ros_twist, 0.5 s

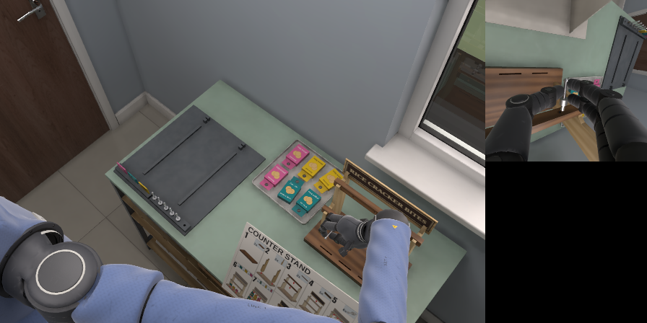R 666 -554 185, 11 53 -84, 12 83 54, 4, tips 0 -15 176, 15 10 178, -15 14 178. Base. Camera 19 -694 1620, 43 31 -85, 52 -85 -4

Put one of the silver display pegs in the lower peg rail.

twist: {linear: {x: 0.006, y: -0.003, z: -0.016}, angular: {x: -0.01, y: -0.01, z: 0.01}}
gripper: {position: 0.000}
thumb: {thumb_x: 0.000, thumb_y: 0.000, thumb_z: 0.000}
index: {index_x: 0.000, index_y: 0.000, index_z: 0.000}
middle: {middle_x: 0.000, middle_y: 0.000, middle_z: 0.000}
cmd_vel: {linear: {x: 0.000, y: 0.000}, angular: {z: 0.000}}
